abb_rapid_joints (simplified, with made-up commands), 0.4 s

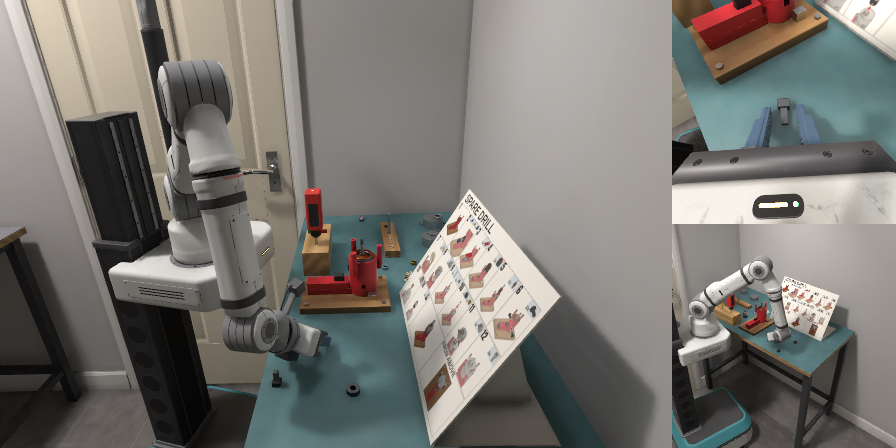R joints 47 47 119 51 59 -167, 411 -155 18, 21 75 -63, 96 -26 0, 30. Torso joints 535. Camera 667 -790 564, -28 88 -39, 96 28 -5
MoveAbsJ [46.6,47.2,119.1,51.0,58.9,-166.6], v10, fine, tool0;
g_MoveTo 29.9;
Set_torso [535.0];

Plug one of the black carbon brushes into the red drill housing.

MoveAbsJ [40.0,38.8,125.5,48.9,42.7,-159.3], v100, fine, tool0;
